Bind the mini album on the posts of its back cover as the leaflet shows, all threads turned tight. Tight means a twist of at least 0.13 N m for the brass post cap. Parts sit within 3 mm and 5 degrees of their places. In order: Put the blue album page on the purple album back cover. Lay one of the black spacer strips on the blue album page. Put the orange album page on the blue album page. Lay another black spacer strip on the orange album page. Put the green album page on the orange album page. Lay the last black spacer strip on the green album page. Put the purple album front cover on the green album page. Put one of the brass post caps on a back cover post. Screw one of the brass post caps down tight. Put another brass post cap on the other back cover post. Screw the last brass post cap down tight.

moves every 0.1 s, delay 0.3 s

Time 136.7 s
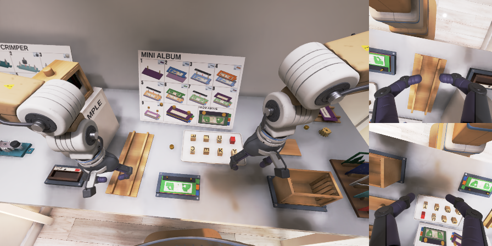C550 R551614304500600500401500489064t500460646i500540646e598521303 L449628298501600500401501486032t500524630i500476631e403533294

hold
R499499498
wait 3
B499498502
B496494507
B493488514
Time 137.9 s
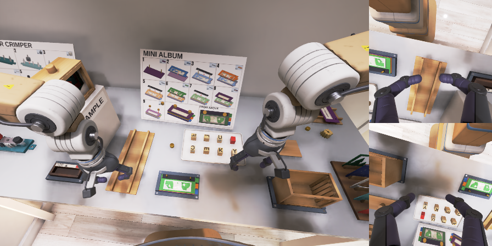C550 R551614304500600500401500489064t500460646i500540646e598521303 L450628298501600500401501486032t500524630i500476631e403533295

B477457546
B475454550
B473450554
B471446558
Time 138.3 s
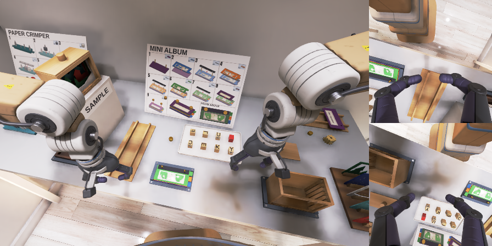C550 R551614304500600500401500489064t500460646i500540646e597521303 L450628298501600500401501486032t500524630i500476631e402533297

B471445559
B470443561
B470443561
B470442561
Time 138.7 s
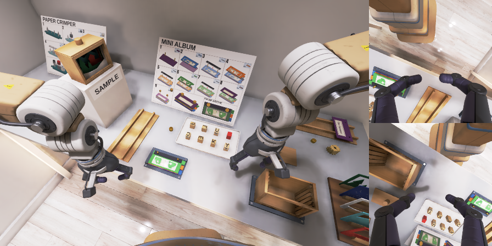C550 R550614304500600500401500489064t500460646i500540646e597521303 L450628298501600500401501486032t500524630i500476631e402533298

B472445558
B472447557
B474451554
B475453550
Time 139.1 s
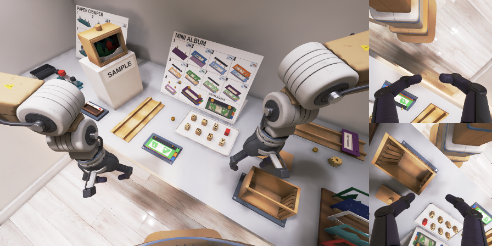C550 R550614304500600500401500489064t500460646i500540646e596521303 L449628299501600500401501486032t500524630i500476631e401533298

B477457546
B479462541
B483469534
B485474528
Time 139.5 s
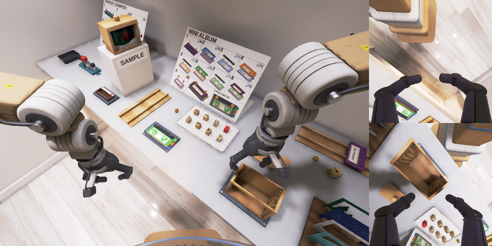C550 R550614304500600500401500489064t500460646i500540646e597521303 L450628299501600500401501486032t500524630i500476631e402533297

B489481521
B493487515
B497494507
hold
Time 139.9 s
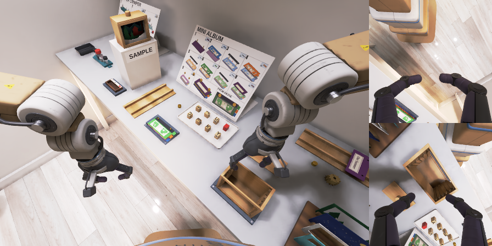C550 R550614304500600500401500489064t500460646i500540646e597521303 L449628299500600500401500486032t500524630i500476631e402533296

hold
hold
hold
hold
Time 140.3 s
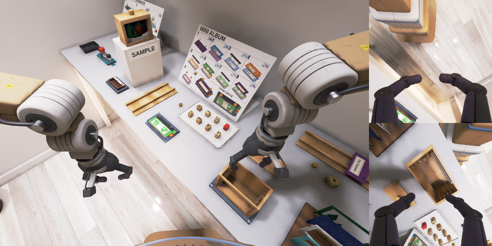C550 R550614304500600500401500489064t500460646i500540646e597521303 L449628299500600500401500486032t500524630i500476631e403533294

hold
hold
R512500500500503500500
R527500502500506500500
R542501503500510500500
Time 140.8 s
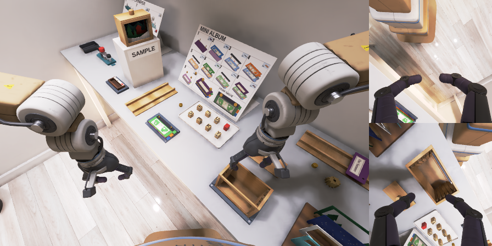C550 R550614304500600500401500489064t500460646i500540646e598521303 L449628298500600500401500486032t500524630i500476631e403533294

R550502505500512500500
R553503505500512500500
R554502505500512500500
R554502505500513499500e536505468
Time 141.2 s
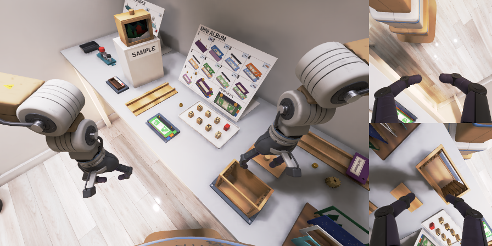C550 R560615305500600500400500497064t500460646i500540646e608522299 L450628298501600500401501486032t500524630i500476631e403533294

R554502505501513499500e530505468
R554502505501513499500
R554502505500513499500
R554502505500513499500
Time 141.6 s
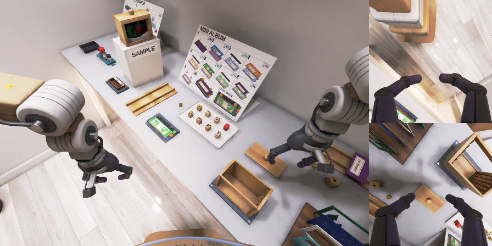C550 R582616308499600499401499515064t500460646i500540646e626525286 L449628298500600500401500486032t500524630i500476631e402533294

R553501506500513499500
R552501506501513499500
R554502506501513499500
R553502505500512498500
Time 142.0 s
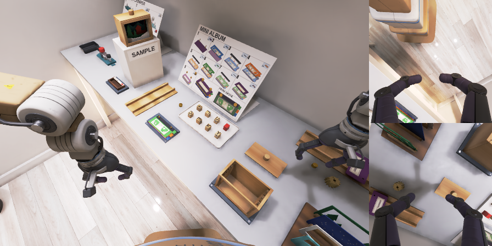C550 R605618311499600500406499533064t500460646i500540646e636529272 L449628299500600500401500486032t500524630i500476631e402533294

R552501505500512498500
R552501506500513499500e498499504
R553502506501513499500e496497508
R554501507501513498500
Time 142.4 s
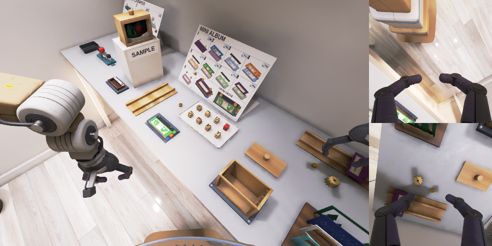C550 R627620313499600500413499550064t500460646i500540646e640533265 L449628299500600500401500486032t500524630i500476631e402533294

R552504507501513498500
R542516506500510498500
R531528505500507498500e484524529
R515529503501504499500e488525519
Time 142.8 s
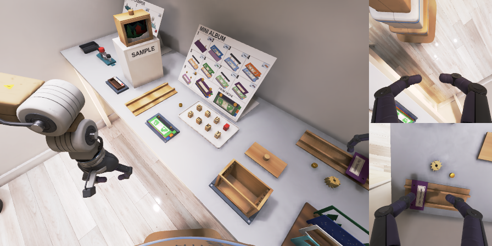C550 R650621316499600500424499565064t500460646i500540646e639532267 L449628299500600500401500486032t500524630i500476631e402533294

R504523501e493521511
R498513500501500499500e496511506
R497508499
hold
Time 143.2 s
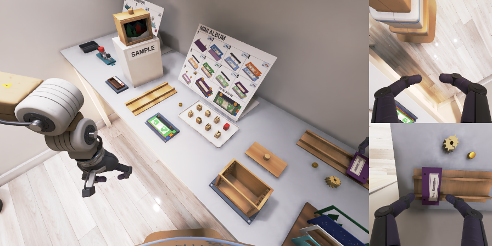C550 R664630317499600499432500573064t500460646i500540646e634539276 L449628298500600500401500486032t500524630i500476631e402533294

hold
hold
hold
hold
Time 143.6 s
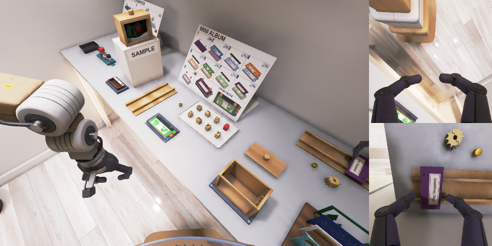C550 R664635318500600500432500573064t500460646i500540646e634543277 L449628298500600500401500486032t500524630i500476631e402533294

hold
R497497498
hold
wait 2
R498506498
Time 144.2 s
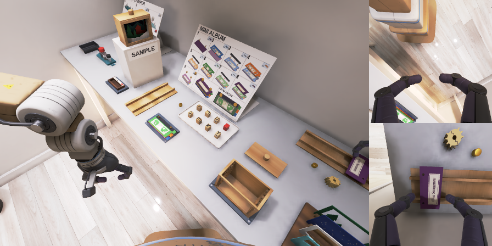C550 R663635318500600500432500573064t500460646i500540646e634542277 L449628298500600500401500486032t500524630i500476631e402533294

R497512498
R497513499
R498509499
R498505498
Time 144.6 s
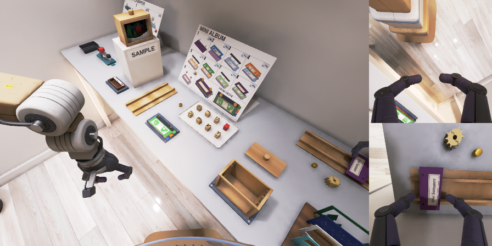C550 R663637318500600500432500573064t500460646i500540646e634543277 L449628299500600500401500486032t500524630i500476631e402533294

R498502498
hold
R499498499
hold
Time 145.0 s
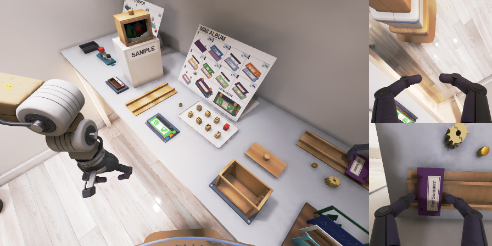C550 R663641318500600500432500573064t500460646i500540646e633546278 L449628298500600500401500486032t500524630i500476631e402533294

hold
hold
hold
hold
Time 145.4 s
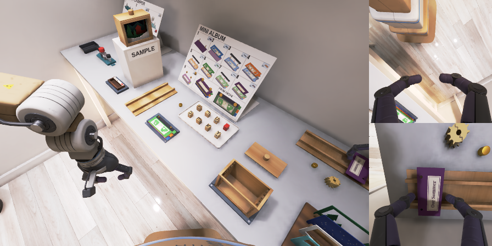C550 R663641318500600500432500573064t500460646i500540646e633546278 L449628298500600500401500486032t500524630i500476631e402533294

R498499498
R499501498
R500502498
R500502499
R499502498
R498503498
R498502498
